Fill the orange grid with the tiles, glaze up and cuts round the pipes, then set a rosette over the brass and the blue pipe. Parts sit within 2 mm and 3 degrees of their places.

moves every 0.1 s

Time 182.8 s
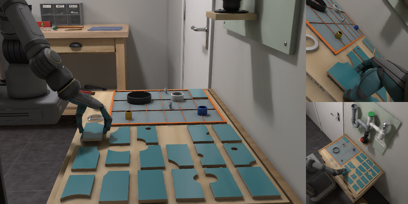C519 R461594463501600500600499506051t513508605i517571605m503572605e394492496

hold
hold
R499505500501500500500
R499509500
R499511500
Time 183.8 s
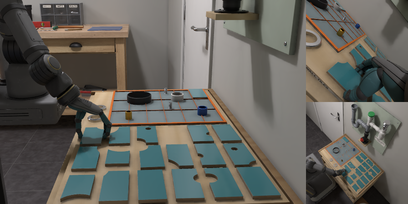C519 R461598463501600501600499506055t513505605i518573605m503573605e393494493

Rt500498500i500502500m500503500
Rt500498500i500502500
Rm500503500
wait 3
R501491501
R501484501500502500500
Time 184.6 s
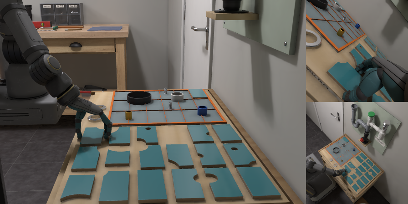C519 R461598463501600501600499506059t513504605i518575605m503577605e393494493

R501483500500511499500t500499500m500499500
R501490500500522499500i500501500
R501496499500536499500
R501499499500546500500
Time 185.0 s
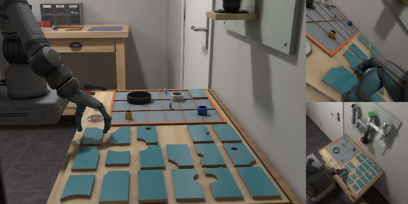C519 R461593463502600500599498486060t513503605i518575605m503576605e393491499

R499501500501552501500e479501500
R498500501501554501500
R499498500500555501500
R500497498499555500500e507505489
